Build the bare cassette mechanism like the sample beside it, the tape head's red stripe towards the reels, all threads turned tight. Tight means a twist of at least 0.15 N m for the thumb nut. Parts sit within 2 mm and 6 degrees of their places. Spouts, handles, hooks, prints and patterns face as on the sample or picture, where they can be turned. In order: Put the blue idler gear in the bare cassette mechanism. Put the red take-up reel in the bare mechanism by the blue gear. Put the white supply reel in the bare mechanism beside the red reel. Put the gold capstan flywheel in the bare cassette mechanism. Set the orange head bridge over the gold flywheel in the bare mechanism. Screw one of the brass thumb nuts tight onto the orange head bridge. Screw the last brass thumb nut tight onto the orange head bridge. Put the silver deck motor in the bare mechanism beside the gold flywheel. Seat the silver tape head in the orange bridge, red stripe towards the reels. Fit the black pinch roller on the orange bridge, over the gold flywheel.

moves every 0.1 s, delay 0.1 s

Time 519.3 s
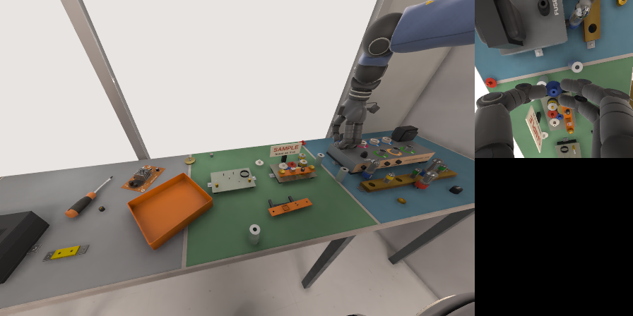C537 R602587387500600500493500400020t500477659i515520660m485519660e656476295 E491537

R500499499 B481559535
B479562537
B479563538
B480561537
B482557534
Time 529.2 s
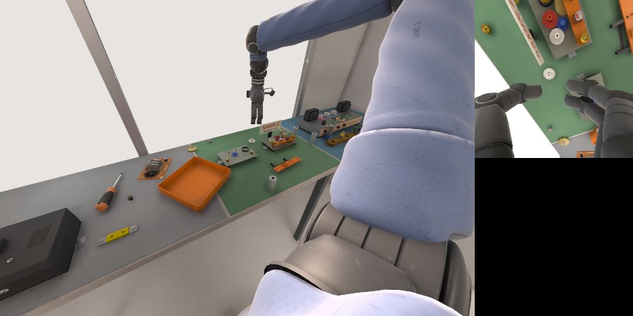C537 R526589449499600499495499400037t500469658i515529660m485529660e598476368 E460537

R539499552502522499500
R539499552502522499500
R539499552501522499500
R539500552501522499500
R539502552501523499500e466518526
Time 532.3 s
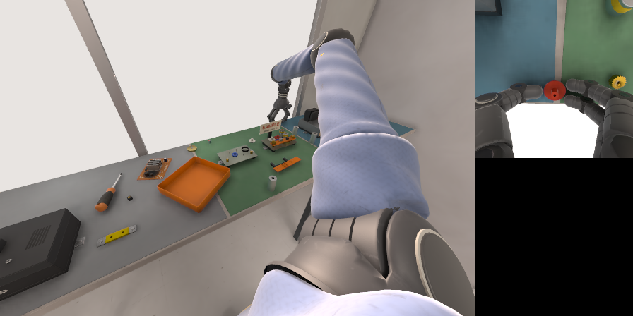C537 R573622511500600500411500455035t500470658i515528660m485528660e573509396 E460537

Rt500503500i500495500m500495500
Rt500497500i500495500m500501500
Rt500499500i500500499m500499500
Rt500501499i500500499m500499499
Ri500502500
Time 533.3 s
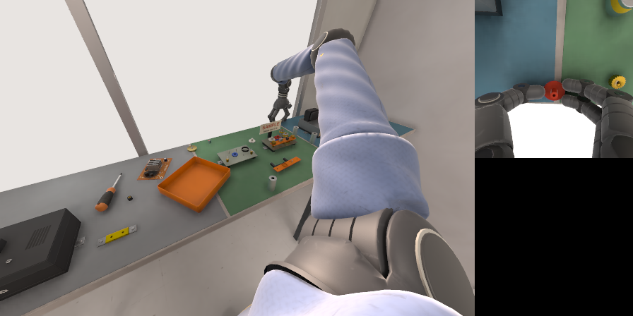C537 R573622511500600500411500455027t500474658i515523659m485524660e573509396 E460537

R500498498
R500495498m500498499
R500492498
R500485498t500502500
R499478498m500499500
R497466495500501500500i500499500
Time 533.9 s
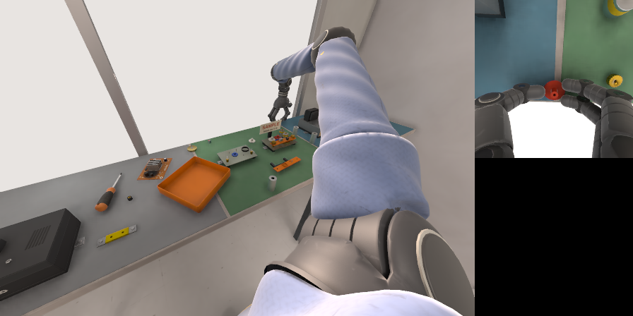C537 R573619511500600500411500455025t500474658i515522659m485523659e573507395 E460537

R493455491500503500500m500498500
R486449481500507500500
R478450470499512500500t500502500i500498500
R470461459499515500500m500497499e518477483
R464474453499517500500t500503499i500498499e528484482
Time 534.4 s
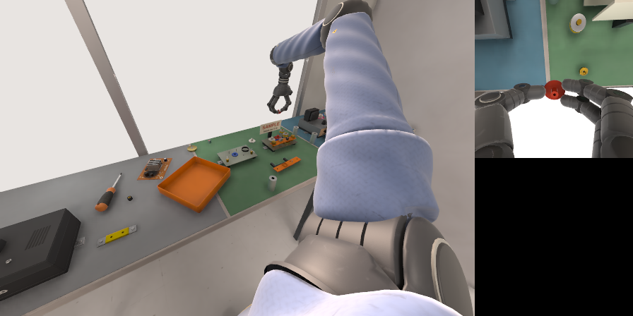C537 R568597504500600501407500464025t500475658i515522660m485522660e575493388 E460537

R462487449499518500500i500497499m500497499e528487482
R459495447499519500500t500504498e521486483
R457499445499520500500e517486484
R457499444499519500500
R457499444499519501500e511492489
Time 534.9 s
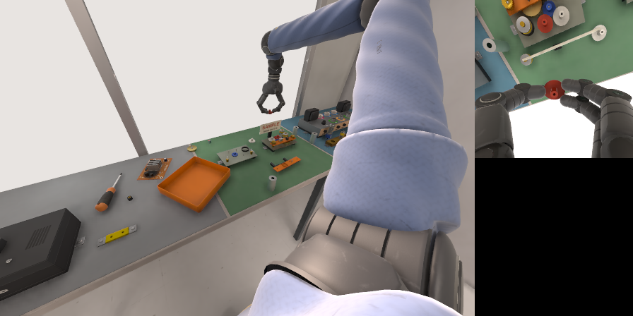C537 R547591478501600502400501497024t500475659i515521660m485522660e591482376 E460537

R458500445499519501500e506491490
R458499445498519501500e506496494
R457499445499519501500
R457500445499519501500
R457501445499519501500
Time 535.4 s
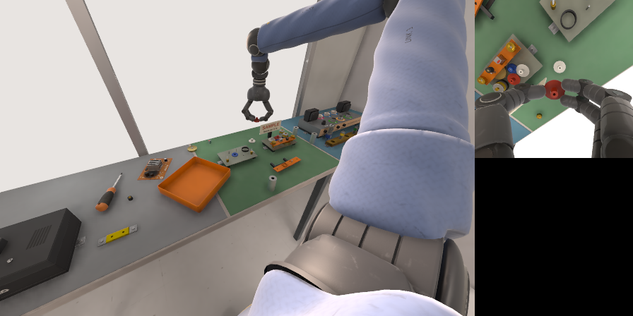C537 R524591450501600501405500532024t500475659i515521660m485522660e597478370 E460537

R458506446499519501500
R459512449499519501500
R466522457499517501500
R474529467499515501500
R484532478499512501500
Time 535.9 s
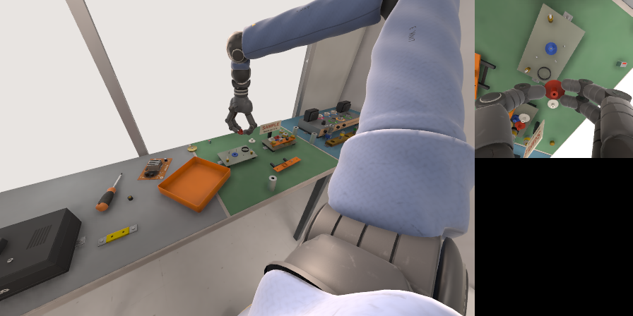C537 R503596424501600502421500562024t500475659i515521660m485522660e595479372 E460537

R491529487499509501500
R496521494499506501500
R499513497499504501500
R499505498
R500502498
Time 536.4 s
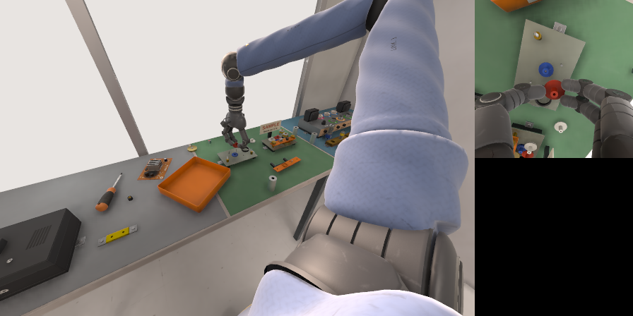C537 R499609418501600500432500573024t500475659i515521660m485522660e593484377 E460537

hold
R500500499
hold
hold
hold
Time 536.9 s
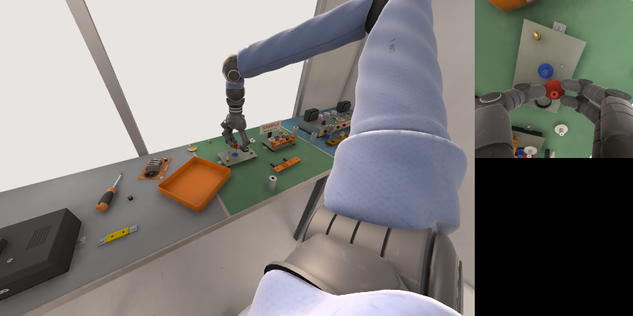C537 R499610418500600500432500573024t500475659i515521660m485522660e593485377 E460537

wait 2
R499502498
R499506498
R500507498
R500506499
R500505499
R500507499
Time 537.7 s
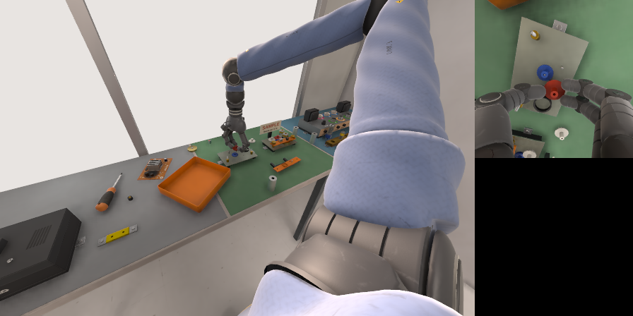C537 R499613418500600500432500573024t500475658i515521660m485522660e592486378 E460537

R500505499
R500504498
hold
hold
hold
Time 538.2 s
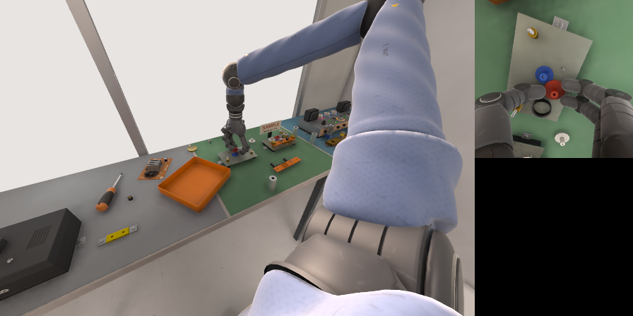C537 R499616418500600500432500573024t500475658i515521660m485522660e592487379 E460537

Rt500503499i500498500m500498500
Rt500501500i500499500m500499500
Rt500499500i500501500m500501500
Rt500497500i500502500m500502500
Rt500496500i500504500m500504500
Ri500504500m500504500
Rt500498500i500504500
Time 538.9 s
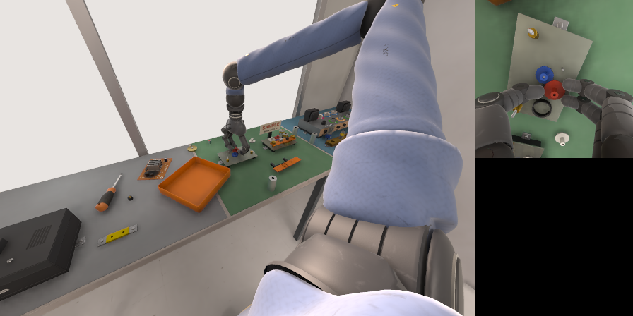C537 R499617418500600500432500573030t500472659i515524660m485525660e592487379 E460537

Rm500502500
hold
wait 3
R500495499
R500491499t500499500i500502500m500502500
R500485499
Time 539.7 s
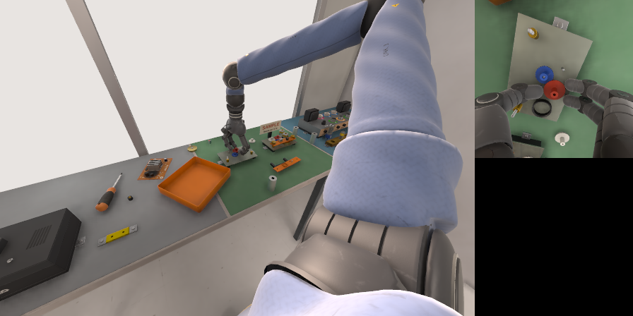C537 R499616418500600500432500573034t500471659i515527660m485527660e592487379 E460537

R501480500
R508479509501503500500
R516482521500506500500
R526492535500512500500
R533500545500516500500
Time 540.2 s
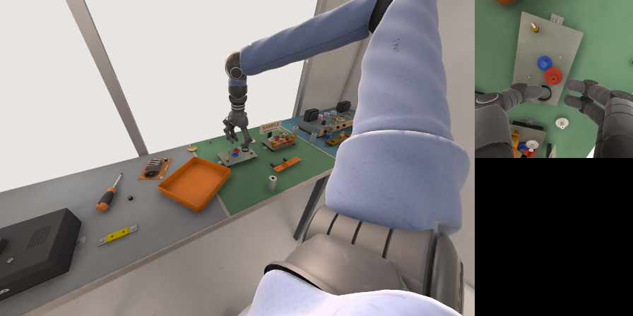C537 R502608423500600500435500576037t500470659i515529660m485529660e595485376 E460537

R534505545500517500500
R530506540501516499500
R525508532501514499500
R519508524501511499500
R512507515501507499500
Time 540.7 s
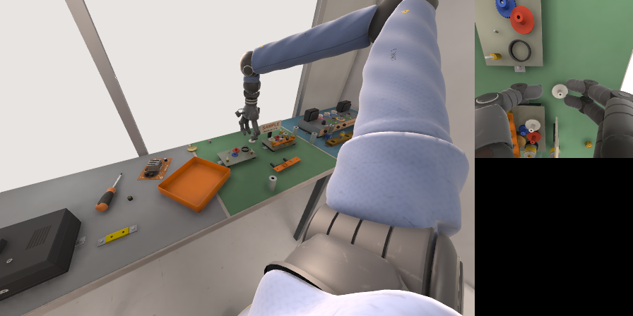C537 R518610445499600499459501591037t500470659i515529660m485529660e599491378 E460537

R506506507501504499500
R502503502
R500501499501500500500
hold
hold
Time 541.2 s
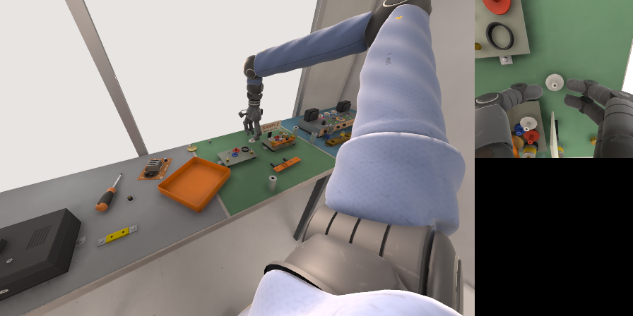C537 R522614449500600500466500594037t500470659i515529660m485529660e599493379 E460537

hold
R499503499
R498509499
R499514499
R499515499e500513507
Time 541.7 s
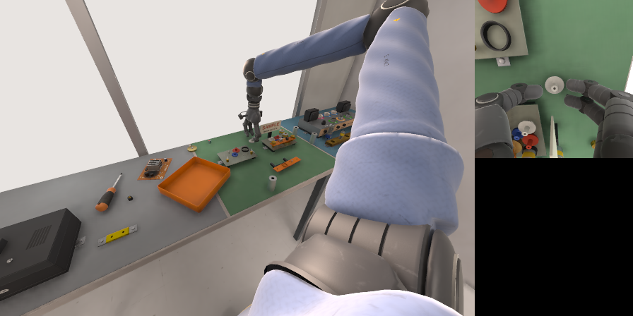C537 R521617449500600500466500594037t500470659i515529660m485529660e599494380 E460537

R500511499
R500506498
R500502498
hold
hold
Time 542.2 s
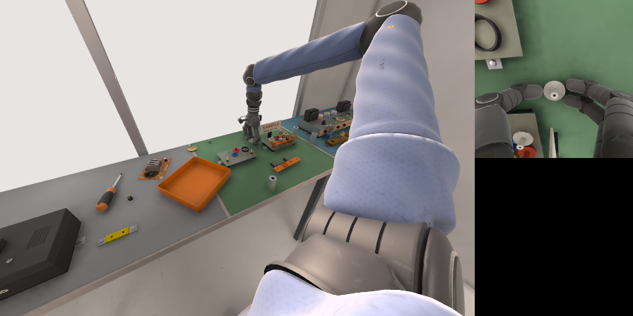C537 R521622449500600500466500594037t500470659i515529660m485529660e599497381 E460537

Rt500505500i500496500m500496500
Rt500506500i500495500m500495500
Ri500495500m500495500
Rt500503500i500495500m500495500
Rt500497500i500495500m500500499
Rt500498499i500499499m500499499
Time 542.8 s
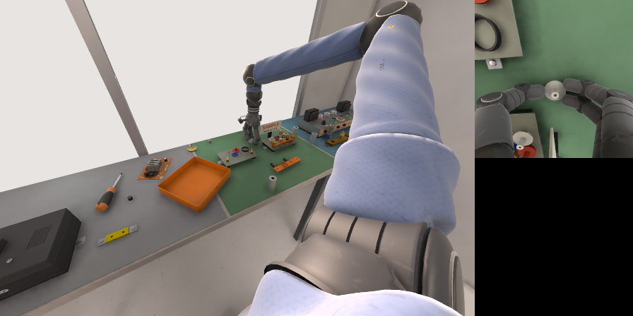C537 R521622449500600500466500594027t500475659i515524660m485525661e599497381 E460537

Rt500501499i500499499m500498499
Rt500502499i500501499
Ri500499500m500498500
hold
hold
